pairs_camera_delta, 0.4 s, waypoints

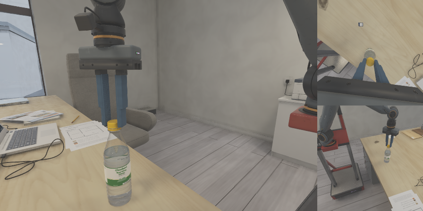R -106 35 383, 0 97 22, -96 -7 29, 30. Camera 337, -1 -97 -22

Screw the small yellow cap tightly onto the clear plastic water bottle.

position x=-1 y=+1 z=+0 rotation rx=+0.0 ry=-1.6 rz=-0.5 grip=-30
